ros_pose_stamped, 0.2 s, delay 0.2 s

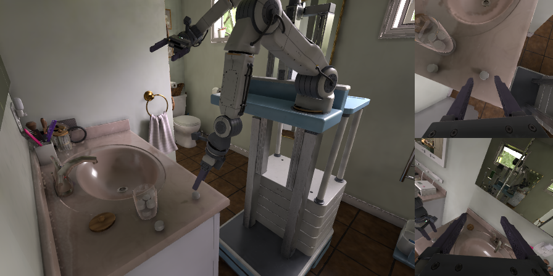R 630 -227 1373, 88 38 -30, 47 -82 33, 80. L 667 17 956, 17 -36 -92, -91 -42 0, 49. Camera 1033 484 1382, -60 -69 -40, -76 65 0
right_pose: {position: {x: 0.6303, y: -0.2269, z: 1.3727}, orientation: {x: -0.748, y: -0.299, z: -0.593, w: 0.016}}
right_gripper: {position: 0.0800}
left_pose: {position: {x: 0.6669, y: 0.0173, z: 0.9564}, orientation: {x: 0.826, y: -0.526, z: 0.172, w: 0.108}}
left_gripper: {position: 0.0493}

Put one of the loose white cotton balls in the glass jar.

right_pose: {position: {x: 0.6303, y: -0.2267, z: 1.3728}, orientation: {x: -0.748, y: -0.299, z: -0.593, w: 0.016}}
left_pose: {position: {x: 0.6693, y: 0.0103, z: 0.9077}, orientation: {x: 0.826, y: -0.525, z: 0.172, w: 0.108}}
